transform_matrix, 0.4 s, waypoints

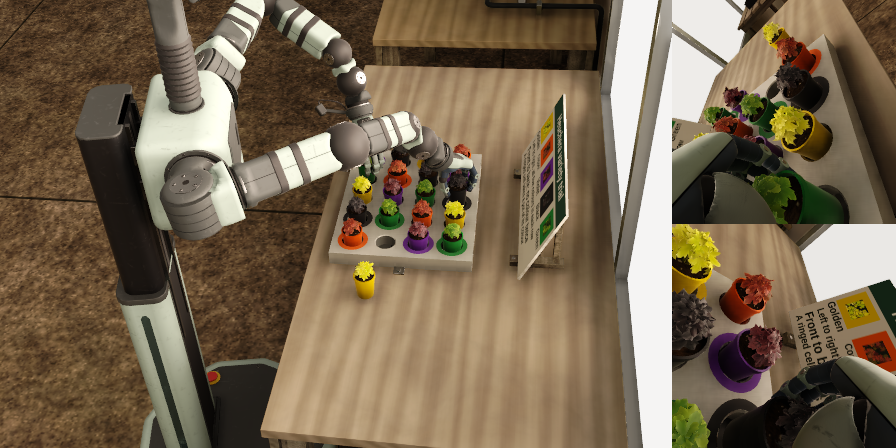R 589 152 76, 5 -3 -100, 84 55 2, 38, tips 12 13 104, 18 63 105, 3 64 105, -11 58 102. L 390 266 74, 0 0 -100, -31 95 0, 38, tips 13 -13 105, 18 -63 106, 3 -64 106, -11 -58 102. Base. Camera 356 -1461 1370, -2 76 -65, 100 -4 -8
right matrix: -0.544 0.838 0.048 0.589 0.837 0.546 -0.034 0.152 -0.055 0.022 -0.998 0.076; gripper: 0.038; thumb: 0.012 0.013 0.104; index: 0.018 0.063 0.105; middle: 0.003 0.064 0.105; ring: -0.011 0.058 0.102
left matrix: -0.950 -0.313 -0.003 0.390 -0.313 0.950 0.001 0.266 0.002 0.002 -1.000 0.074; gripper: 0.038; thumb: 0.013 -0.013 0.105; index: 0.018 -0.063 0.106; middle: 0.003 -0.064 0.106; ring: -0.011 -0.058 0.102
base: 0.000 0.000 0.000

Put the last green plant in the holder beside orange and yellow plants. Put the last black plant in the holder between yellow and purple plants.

right matrix: -0.544 0.837 0.051 0.589 0.837 0.546 -0.034 0.152 -0.056 0.024 -0.998 0.052; gripper: 0.023; thumb: 0.013 0.019 0.104; index: 0.018 0.060 0.105; middle: 0.003 0.060 0.104; ring: -0.011 0.059 0.102
left matrix: -0.950 -0.313 0.001 0.390 -0.313 0.950 0.000 0.265 -0.001 -0.001 -1.000 0.049; gripper: 0.022; thumb: 0.014 -0.022 0.103; index: 0.018 -0.058 0.105; middle: 0.004 -0.060 0.105
